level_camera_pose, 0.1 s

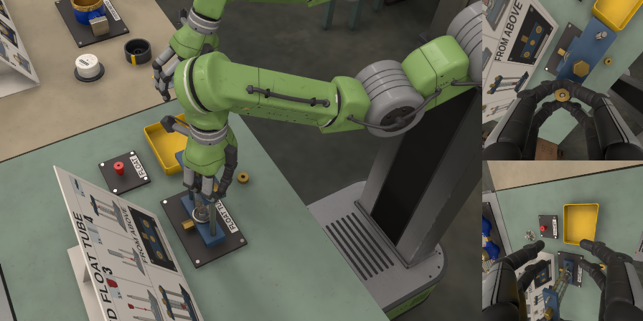R -110 761 772, -34 92 -19, 81 39 45, 54, tips 18 -35 147, 18 35 147, -18 35 147, -18 -35 147. L -34 761 528, 0 100 0, 53 0 85, 0, tips 19 5 147, 18 -6 147, -18 -6 147, -18 4 147. Base. Camera 962, 2 79 61, 100 -2 0
R472690443466592481581539545054t500500500i500500500m500500500r500500500 L491690382500600500553500585000t500500500i500500500m500500500r500500500 B500500500

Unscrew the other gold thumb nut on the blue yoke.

Rt500501500i500501500m500501500 L491690382501600500554500584001t500490495i500514493m500514493r500486493
